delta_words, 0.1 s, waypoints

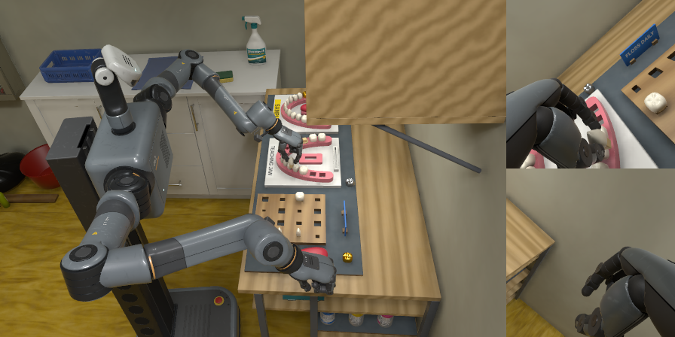R 59 939 582, 0 100 -1, 100 0 1, 13, tips 17 26 123, 25 66 125, 6 44 75, -13 40 67. L 35 1141 1243, 1 100 0, -98 1 19, 6, tips 16 -29 123, 25 -59 125, 6 -44 68, -13 -40 60. Camera 1270, -7 69 72, 100 9 0

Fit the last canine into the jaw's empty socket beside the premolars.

R down 1 near 1 tipaway 0 open 1t500499500i500500500m500499500r500500499 L left 2 away 37 cw 5 close 6t502491497i499509497m500500499r500500499
